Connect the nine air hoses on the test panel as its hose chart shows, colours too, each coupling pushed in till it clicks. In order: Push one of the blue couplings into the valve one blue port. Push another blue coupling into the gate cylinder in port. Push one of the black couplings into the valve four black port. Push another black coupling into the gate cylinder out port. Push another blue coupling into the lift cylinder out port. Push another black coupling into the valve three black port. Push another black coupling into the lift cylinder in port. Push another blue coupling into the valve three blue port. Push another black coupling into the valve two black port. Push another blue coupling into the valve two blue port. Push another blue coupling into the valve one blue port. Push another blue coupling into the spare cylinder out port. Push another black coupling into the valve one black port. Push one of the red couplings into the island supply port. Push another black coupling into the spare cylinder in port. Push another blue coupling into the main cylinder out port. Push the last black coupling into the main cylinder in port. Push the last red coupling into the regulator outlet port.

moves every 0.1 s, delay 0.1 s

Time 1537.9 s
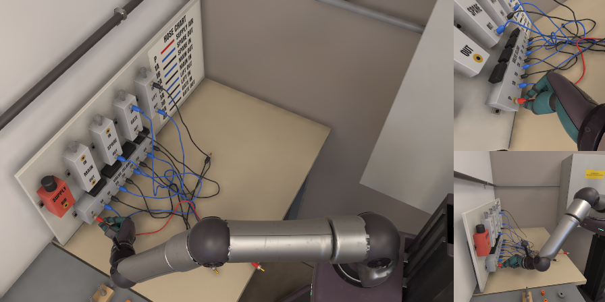C553 R411803411420539546556521580000t513537625i517554626m507544569r490540562l478540556e494715354

hold
hold
R491498504
hold
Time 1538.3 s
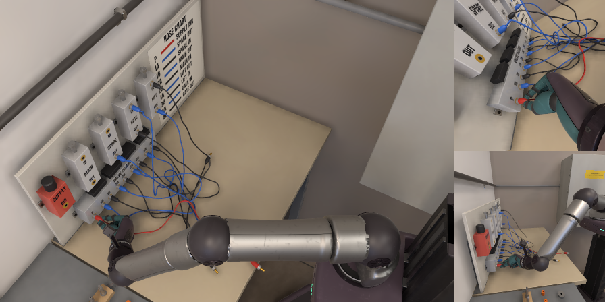C553 R410803412421539546557521580000t512537625i517555627m507544569r490540562l478540556e494715355

hold
R496499502i501488496r500501499
R501499500t503506498i500494498m500500501r499500500l500499501
R503499500t503495499i499505499m500500503r500500502l501499502
R505498499502500499500t503488499i499512499m500500505r500498503l501499503
R510492494509500493500t503487500i499513499r500499503
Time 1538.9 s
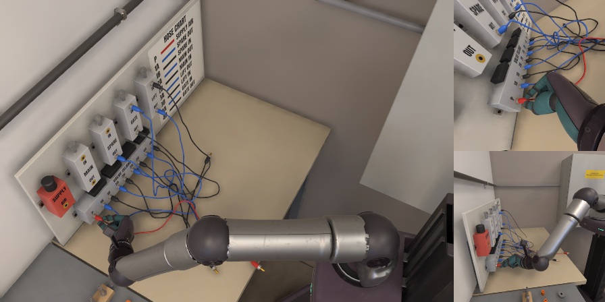C553 R410802412420539546556521580000t512537625i516557627m507544570r490541562l479539557e494715355

R519483488517500487500t501491500i499510499r500500502l500500502e503498477
R534472482515500486500i500504500e508476473
R547464480508500487500t500499500i500501500r500501501e515452474
R558461483500500490500i500499500e521435481
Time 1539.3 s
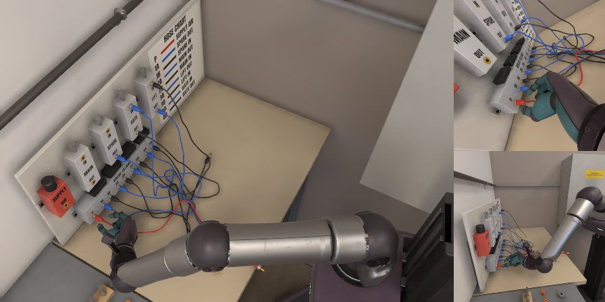C553 R414799409424541550557505582017t515525624i515569625m507544574r490540565l479539559e495713350

R566462487496501491500t500501500i500499500e526430488
R571466493494502491500t500501500e529432494
R573470497493503491500
R575474503494504492500
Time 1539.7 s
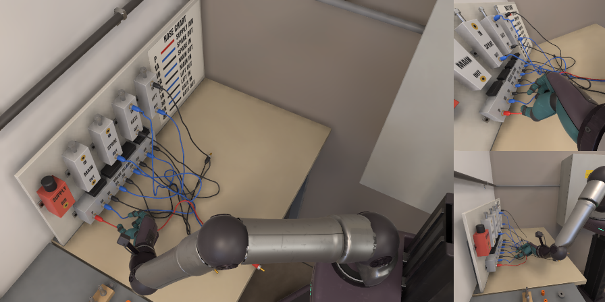C553 R433788404429549550557500582016t515525624i515568625m507544574r490540566l479539560e502692345

R576478508494505492500
R576483514494505493500
R576487520494506493500
R574492527494507494500
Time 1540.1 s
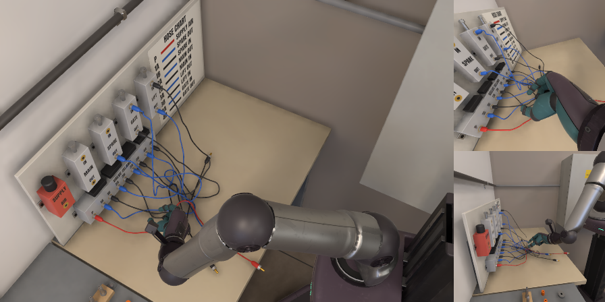C553 R455781406435558550561500580016t515525624i515568625m507544574r490540566l479539560e512676346

R572496533495508494500
R568501539495509494500e513484517
R564505544495509495500
R559509549495510495500
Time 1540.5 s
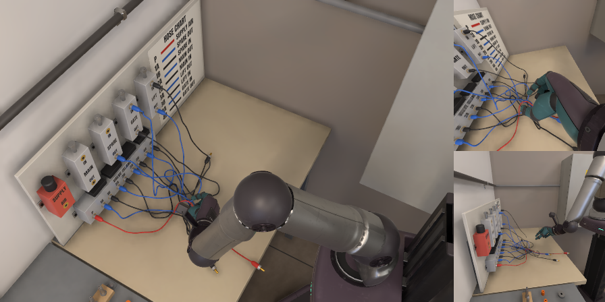C553 R477780415443565551566500575016t515525624i515568625m507544574r490540566l479539560e518667352

R555512554495510495500
R550516558495511496500
R545520561496512496500
R536525563496513497500
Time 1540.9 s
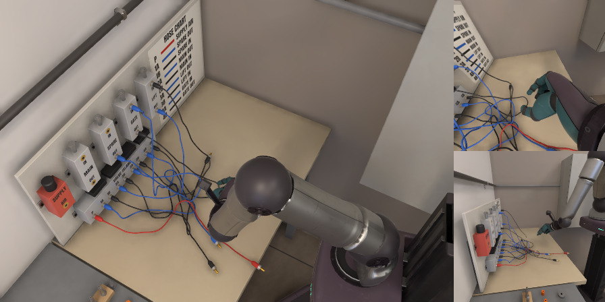C553 R494783431451570552574500568016t515525624i515568625m507544574r490540566l479539560e517667359

R528528565496514497500
R517533566496515497500
R507535566496515497500
R495535561497514498500
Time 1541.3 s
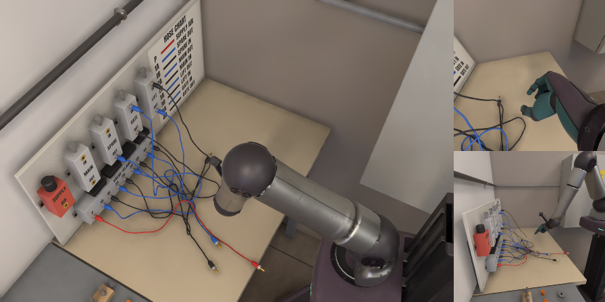C553 R504792451462574556583500556016t515525624i515568625m507544574r490540566l479539560e511675373

R487532554497512499500
R483526541498509499500
R483518529498506500500
R488511516499503500500
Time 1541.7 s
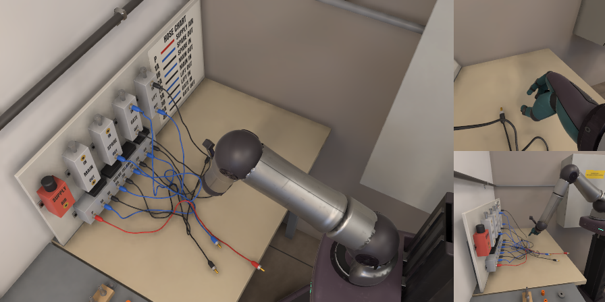C553 R501802469471576558589500545016t515525624i515568625m507544574r490540566l479539560e508686389

hold
hold
hold
hold
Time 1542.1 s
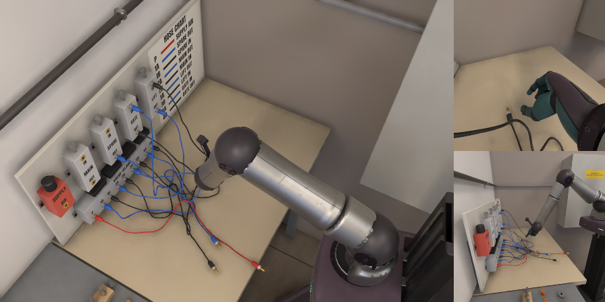C553 R498805473473577558591500542016t515525624i515568625m507544574r490540566l479539560e508690393

hold
hold
hold
R500499499
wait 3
R501500500
hold
hold
R497503502
R492506503500501500500
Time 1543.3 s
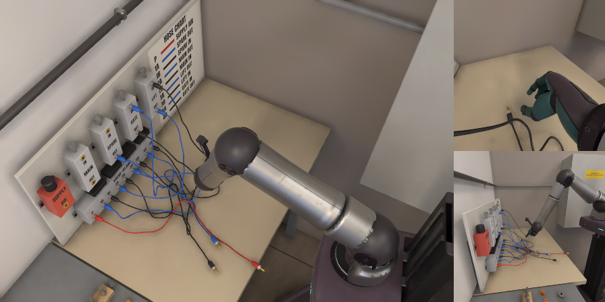C553 R498805473473577558591500542016t515525624i515568625m507544574r490540566l479539560e508690393

R485511505499502500500
R480513507499503500500
R476514509498503499500
R474513509498504499500
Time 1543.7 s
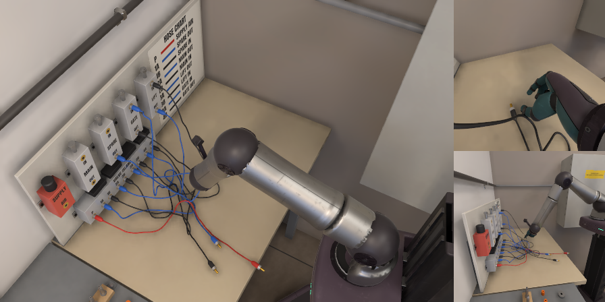C553 R494808474474577558591500541016t515525624i515568625m507544574r490540566l479539560e507693395

R478514508498504499500e496523511
R483515506
R490514504499502500500
R495511502
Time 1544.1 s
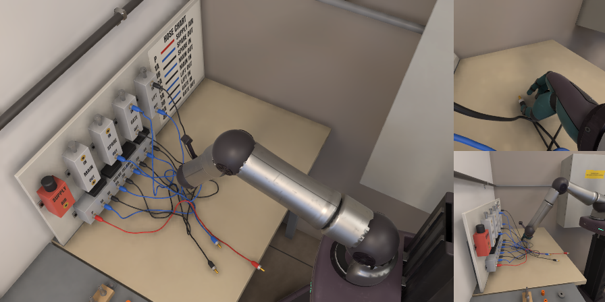C553 R487812477477579558593500537016t515525624i515568625m507544574r490540566l479539560e506700399

R498506501
hold
R500501500
hold
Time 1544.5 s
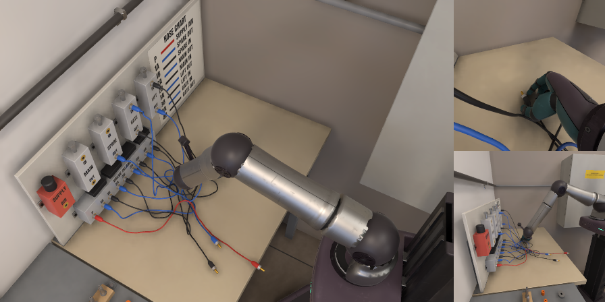C553 R485815477478579557593500536016t516525624i515568625m507544574r490540566l479539560e505703400

hold
hold
Rt499499500
Rt498499500
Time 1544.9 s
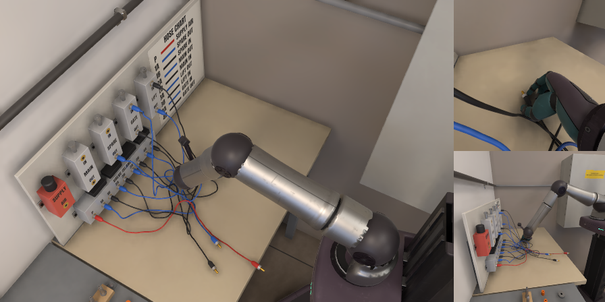C553 R485815477477579557593500536016t516526624i515568625m507544574r490540566l479539560e505703400

hold
hold
Rt499504500i500495500
R502500500
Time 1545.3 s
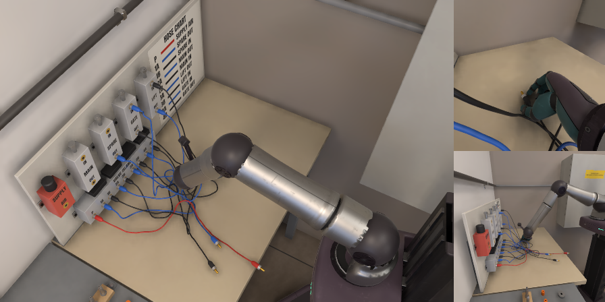C553 R485815477478579557593500536016t516526624i515568625m507544574r490540566l479539560e505703400

Rt499505500i500495500
Rt499505500i500494500
R502501501t499505500i500494500
Rt499505500i500493500
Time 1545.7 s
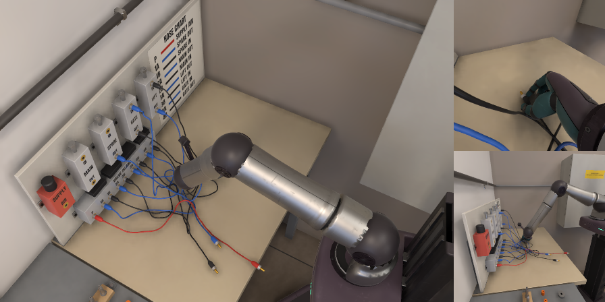C553 R486815477478579557593500536009t516530625i515563626m507544574r490540566l479539560e505703400

R501501501t499503499i500496499
Rt500509497i502491497m500499499r500500499l500500499
Rt500514496i502486495m500500497r500500497l500500497
R501501501t500515496i502486496l501500497
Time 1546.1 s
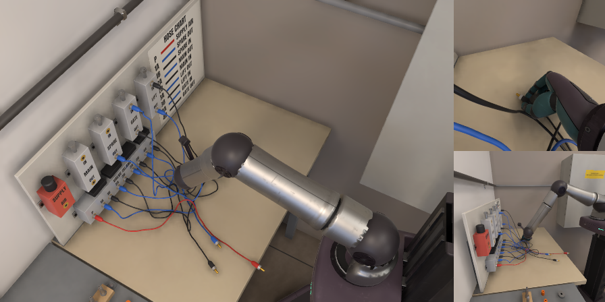C553 R485815477477579557593500536004t516533624i516558625m507544574r490540565l479539559e505703400

Ri502487496m500500497r500500497
Rm500500497r500500497l501501498
Rm500500497l500500498
Rm500500497r500500497l500500498
Rm500500497r500500497l500500498
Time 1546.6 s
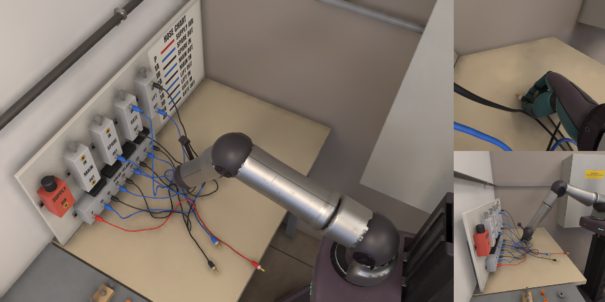C553 R485815477477579557593500536003t516533625i516557626m507544569r490540561l479540555e505703400

hold
R501500500m500500497r500501497l500501498
hold
Rm500500497l500501498
Rm500501498r499501499l500501499
R501499500
hold
